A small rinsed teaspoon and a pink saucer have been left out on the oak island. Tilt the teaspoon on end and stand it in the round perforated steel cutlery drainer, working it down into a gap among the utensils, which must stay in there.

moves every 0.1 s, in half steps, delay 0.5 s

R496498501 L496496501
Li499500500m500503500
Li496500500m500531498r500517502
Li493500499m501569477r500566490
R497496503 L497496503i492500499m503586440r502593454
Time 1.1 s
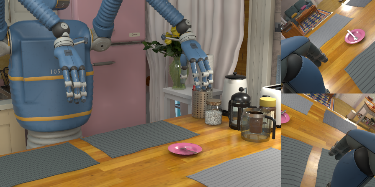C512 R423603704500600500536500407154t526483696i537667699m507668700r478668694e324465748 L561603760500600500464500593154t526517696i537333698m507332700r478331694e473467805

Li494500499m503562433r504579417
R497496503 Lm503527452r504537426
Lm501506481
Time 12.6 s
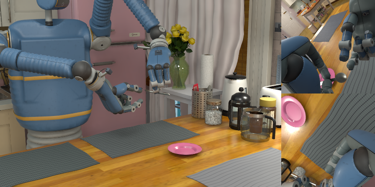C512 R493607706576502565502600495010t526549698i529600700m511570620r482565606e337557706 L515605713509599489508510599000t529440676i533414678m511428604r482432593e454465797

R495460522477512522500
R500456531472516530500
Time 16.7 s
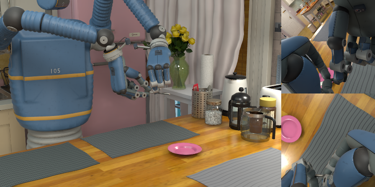C512 R502604717578548541465587465000t527561698i530587700m511569614r482565601e354518720 L515605713509599490508509599000t530440676i533413679m511429608r482434597e454465796

Rm500501496r500501497 Li500501500m500500501r500500501
Rr500502497 Lt500502504i499494506m500500502
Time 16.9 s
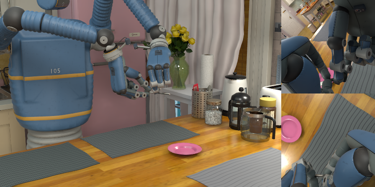C512 R502604717578548541465587465000t527561698i531587700m511570610r482565597e354518720 L515605713509599490508509599000t530440676i533413679m511429608r482434597e454465796

Rm500502498 Lt500516515i495470519m500500503r500500502
Lt497549524i493442522m500502505r500501504
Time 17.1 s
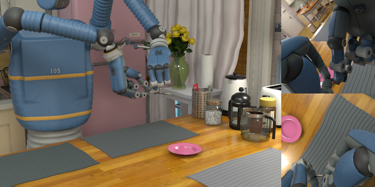C512 R502604717578548541465587465000t527561698i531587700m511570607r482566595e354518720 L515605713509599490508509599000t530440676i533413679m511429608r482434597e454465796

Lt493568516i495434511m500500508r500502507
Lt498555505i499456500m500500508r500501507
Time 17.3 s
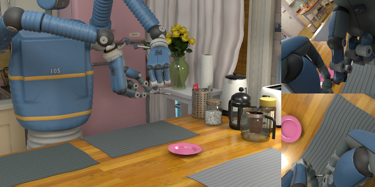C512 R502604717578548541465587465000t527561698i531587700m511570604r482567592e354518720 L515605713509599490508509599000t530440676i533413679m511429608r482434597e454465796

Lt500531497
Li500491498
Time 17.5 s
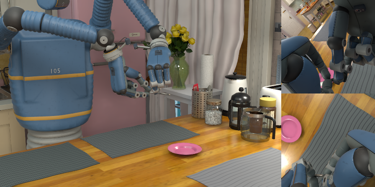C512 R502604717578548541465587465000t527561697i531587700m511571603r482568591e354518720 L515605713509599490508509599000t530441678i533410683m511430610r482434597e454465796

Lt500506499r500500501
hold
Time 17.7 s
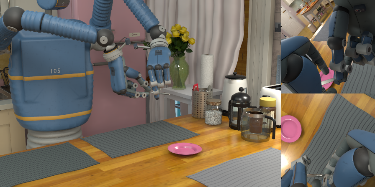C512 R502604717578548541465587465000t527561697i531587700m511572602r482568590e354518720 L515605713509599490508509599046t528471697i527368702m511431613r482434600e454465796

Lt500499500i500501500
R497496503498500499500 L501494504t500491502i500509502
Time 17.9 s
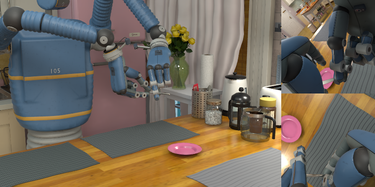C512 R502604717578548541465587465000t527561697i531587700m511572602r482568590e354518720 L515605713509599490508509599098t526509698i527340699m511430619r482435605e454465796

R500498506495500497500e512504505 L508490506499498502500t500489501i500513501
R504500509492498492500e510498506 L524482513500494506500t500485501i500509500
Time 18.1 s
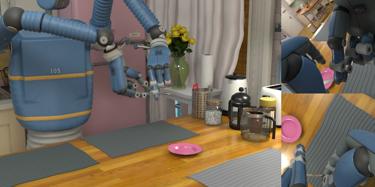C512 R502604717578548541465587465000t527561697i531587700m511572602r482568590e354518720 L515605713508599490508509599107t527515697i527334698m511430620r482435606e454465796

R512502514486494487500e507500504 L542472520499490511500t500489500
R517504518479492483500e505496505 L563462530500486515500t500489500i500507499
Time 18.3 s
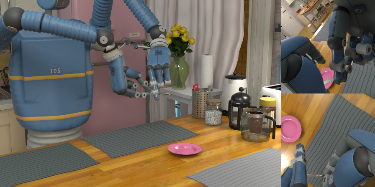C512 R502604717578548541465587465000t527561697i531587700m511572602r482568590e354518720 L515605713508599490508509599109t526517696i527335698m511430620r482435606e454465796

R524506523474490478500 L577456536499482519500t500489500i500510500
R527506526471488474500 L585454543500480523500t500489500i500510500
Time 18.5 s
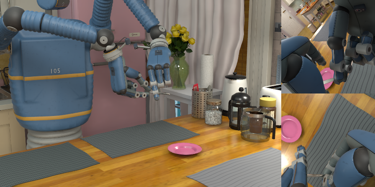C512 R502604717578548541465587465000t527561697i531587700m511572602r482568590e354518720 L515605713509599490508509599098t527511698i527345701m511430620r482435606e454465796

R529506526470488472500 L583452545500478523500t500489500i500511500
R531506525470488472500 L580454546500478523500t500490500i500510500
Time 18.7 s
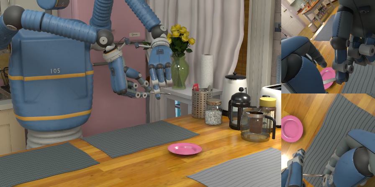C512 R503604717579547540467587462000t527561697i531587700m511572602r482568590e354516721 L517604714507599490506510599086t527502698i527351700m511430620r482435606e455465797

R531506525470488472500 L575456545500478523500t500491500i500510500
R528504522473490476500 L561462538500480518500t500491500i500511500
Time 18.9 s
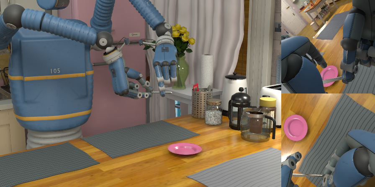C512 R505605718580545540473586456000t527561697i531587700m511572602r482568590e354515721 L523601716503599490501510599078t527496698i527355700m511430620r482435606e458465799

R519502518479492481500 L547472530501484514500t500491500i500511500
R512500516484494487500e545478549 L530478521500488510500t500491500i500512500
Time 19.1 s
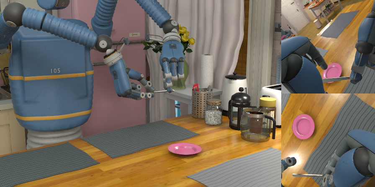C512 R508605720582542539481583448000t527561697i531587700m511572602r482568590e354513722 L530597719496599489495510599067t527489698i527361700m511430620r482435606e463464801

R505502513488496493500e528504520 L521482517500492506500t500491500i500506500
R505502511488498493500e509532487 L519482518500492506500t500491500i500506500
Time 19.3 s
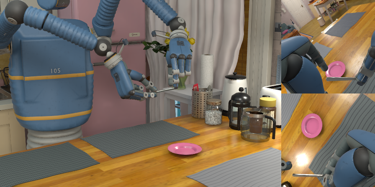C512 R511606722584539538490580441000t527561697i531587700m511572602r482568590e356510724 L537594723490599489488510599058t527483698i527368700m511430620r482435606e468465803

R509502512487498491500e495556462 L521482517500492506500t500500499i500504499
R515500511484496485500 L526480520500490510500t500497499i501510499m500500497r500500497
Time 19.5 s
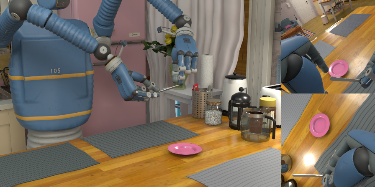C512 R514607724585535539498576435000t527561697i531587700m511572602r482568590e359507728 L542591726485598488482509598049t527478698i527375700m511430620r482435606e472465805

R518504514483494482500 L529480524501488512500t500498500i500502500m499500500r500501500
R522504515483492480500 L534478529500486515500t500493500i500504500m500500499r500500499
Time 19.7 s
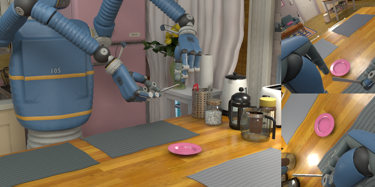C512 R515607725586533539503573432000t527561697i531587700m511572602r482568590e363502734 L544589728482598488478508597040t527472698i527382700m511430620r482435606e473465805

R529502517478490477500 L537476534500482516500t500500501i499498500m500500502r500500502
R533500517475488473500 L541474539499480519500t500499500
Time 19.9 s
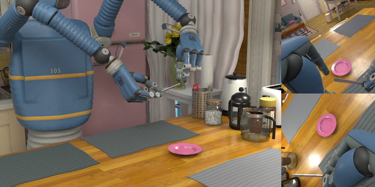C512 R516607725586534539504571429000t527561697i531587700m511572602r482568590e364502735 L546588729480597487476508597034t527467698i527384700m511430620r482435606e474465806

R537500517472488470500 L539474542499480521500i500498500e548518511
R539500517471488468500 L537476540500478523500i500499500e550520512
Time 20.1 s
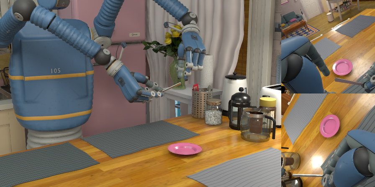C512 R518607726586533538507567426000t527561697i531587700m511572602r482568590e362507730 L548587731478597487473507596031t527467697i528389699m511430618r482435605e476466806

R541502517471488468500 L530482538500478523500
R539502517471488468500 L526488537500478523500
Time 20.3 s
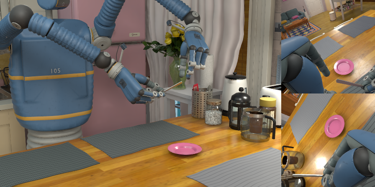C512 R520608727587530539513562423000t527561697i531587700m511572602r482568590e360516724 L551585733474596485469506595027t527463698i528389700m511430618r482436605e478466807

R536500514474488469500 L520492530499480521500
R531500515477490475500 L514494523500484518500
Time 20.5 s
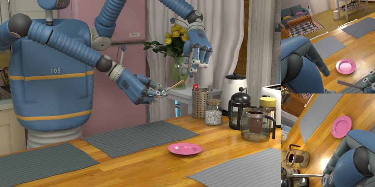C512 R523608729588527540520555419000t527561697i531587700m511572602r482568590e359525720 L555583736470594484463504593029t527464698i527388700m511430620r482435606e480466808

R521500511483494480500 L508498516501488512500
R513500509490496486500 L503498512500492508500
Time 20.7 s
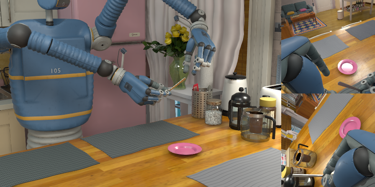C512 R527608730588524541527546415000t527561697i531587700m511572602r482568590e358536717 L558581739464592481457502590029t527463698i527388700m511430620r482435607e483467811

R504498507496498491500
hold
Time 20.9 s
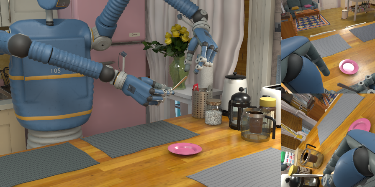C512 R531608731588520542534536413000t527561697i531587700m511572602r482568590e358548716 L560581742459589479451499587029t527463698i527388700m511430620r482435607e485467812

hold
hold
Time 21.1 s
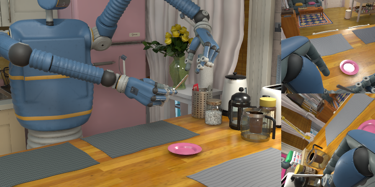C512 R534608732588517544538528412000t527561697i531587700m511572602r482568590e358558716 L561580743456587477447496585029t527463698i527388700m511430620r482435607e487468813

hold
hold
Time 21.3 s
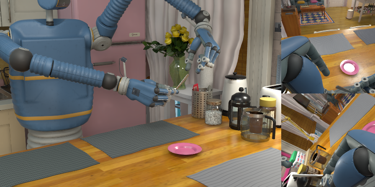C512 R535608732588515544540524412000t527561697i531587700m511572602r482568590e358564716 L562581744454585475445495584029t527463698i527387700m511430620r482435607e488468813

R499496504 L496498501
hold
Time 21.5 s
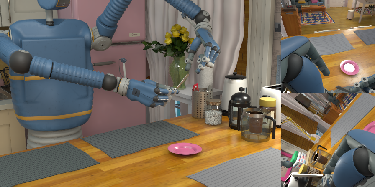C512 R535608732588514545541523412000t527561697i531587700m511572602r482568590e358566717 L562581744454585475445495583029t527463698i527387700m511430620r482435607e488468814

hold
R497496503
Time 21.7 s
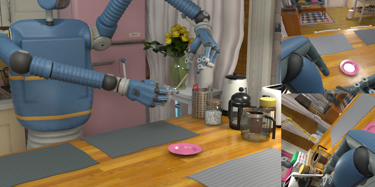C512 R535608732588514545541523412000t527561697i531587700m511572602r482568590e358567717 L562581744454585475445495583029t527463698i527387700m511430620r482435607e488468814

L494496501
hold
hold
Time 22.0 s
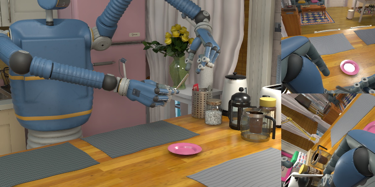C512 R535608733588514545541523412000t527561697i531587700m511572602r482568590e358567717 L562581744454585475445495583029t527463698i527387700m511430620r482435607e489468813

L492500500500498500500t500492500i501508500
L490506500502498501500t500489500i501511500
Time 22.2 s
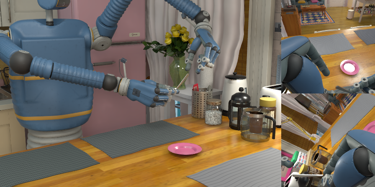C512 R536608733588514545541523412000t527561697i531587700m511572602r482568590e358567717 L562581744454585475445495583029t527463698i527387700m511430620r482435607e489468813

L481516499502494501500t500489500i501511500
L474524496505492503500t500490500i501510500
L469526493t500500499i500501500m500500499
L474522494503494503500t500497499i500505499m500500497r500500497
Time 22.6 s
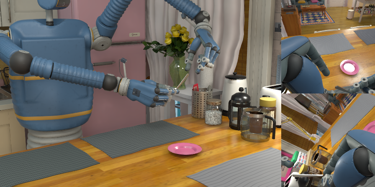C512 R535608733588514545541523412000t527561697i531587700m511572602r482568590e358567717 L562581744454585475445495583029t527463698i527387700m511430620r482435607e488468813

L481514497t500498500i500503500m499500500r499500500
L487508499t500498501r500500501
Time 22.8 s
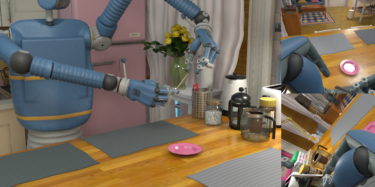C512 R535608733588514545541523412000t527561697i531587700m511572602r482568590e358567717 L561582744454585475444494583019t527457698i528394700m511430620r482435607e488468813

L492502500t500498501m500500502
Lt499500500
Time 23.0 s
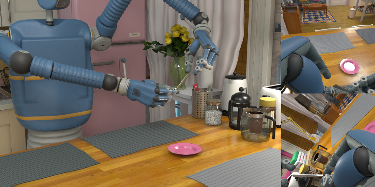C512 R536608733588514545541523412000t527561697i531587700m511572602r482568590e358567717 L560584744454585475443493582010t527451698i529400700m511430620r482435607e487468812

Lt500495499i501505499m500500498r500500497
Lt500498500i500501500m500500499r500500499
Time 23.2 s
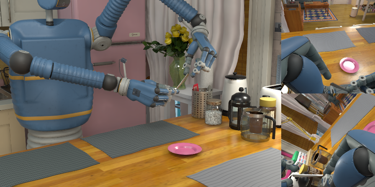C512 R535608733588514545541523412000t527561697i531587700m511572602r482568590e358567717 L557586743454585475442492581009t527451697i529401700m511430619r482435606e486468811

Lt500495499i500504499m500500497r500500498
Lt499501501i499497501m500500501r500500502
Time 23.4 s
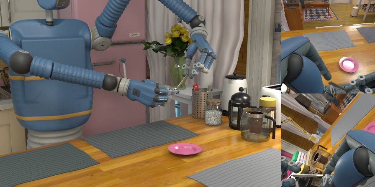C512 R535608733588514545541523412000t527561697i531587700m511572602r482568590e358567717 L556587743453585475441491580006t527448698i529404700m510430619r481435606e486468810

Lt499497501i500503501
Lt500497501m500500502
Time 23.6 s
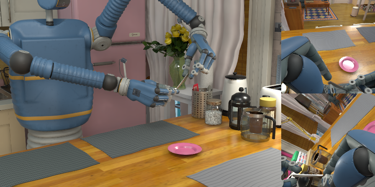C512 R536608733588514545541523412000t527561697i531587700m511572602r482568590e358567717 L556588743453585475441491580005t527448698i529404700m511430620r482435607e485468810

Lt500494500i501506500
Lt500493500i501507500
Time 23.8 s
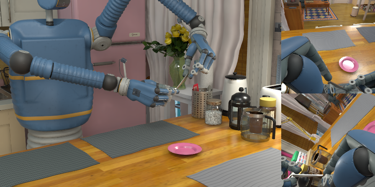C512 R535608733588514545541523412000t527561697i531587700m511572602r482568590e358567717 L556588743453585475441491580001t527446697i530407699m511430618r482435605e485468810

Lt500494500i501506500
Lt500494499
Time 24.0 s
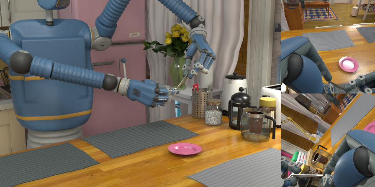C512 R535608733588514545541523412000t527561697i531587700m511572602r482568590e358567717 L556588742453585475441491580001t526445698i529406700m511430618r482435606e485468810

Lt501496498i501505498m500500499r500500499
Lt501492497i501509497m500500495r500500495
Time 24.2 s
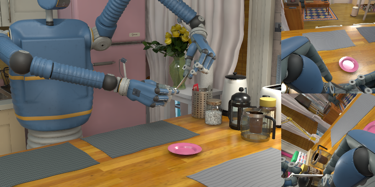C512 R535608733588514545541523412000t527561697i531587700m511572602r482568590e358567717 L556588742453585475441491580000t526442698i530409701m511430619r482435607e485468810

Lt501489496i502512495m500501495
Lm500501495r500500495
